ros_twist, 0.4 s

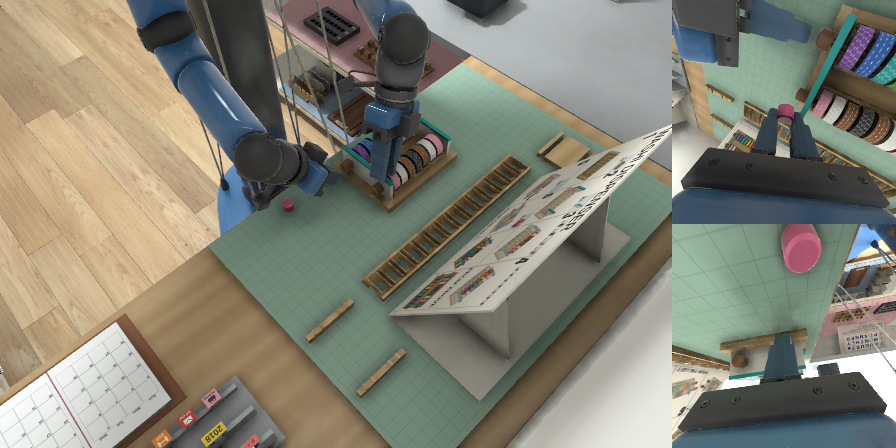R 361 -117 53, 0 64 -77, -100 0 0, 0. L 454 -75 119, 20 -37 -91, -9 91 -39, 21. Base. Camera 856 -507 832, -44 34 -83, 67 74 -5

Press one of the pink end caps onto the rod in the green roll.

right_twist: {linear: {x: -0.003, y: 0.017, z: -0.007}, angular: {x: 0.00, y: 0.00, z: 0.00}}
right_gripper: {position: 0.000}
left_twist: {linear: {x: -0.051, y: 0.124, z: 0.001}, angular: {x: -0.26, y: 0.47, z: 0.47}}
left_gripper: {position: 0.000}
cmd_vel: {linear: {x: 0.000, y: 0.000}, angular: {z: 0.000}}
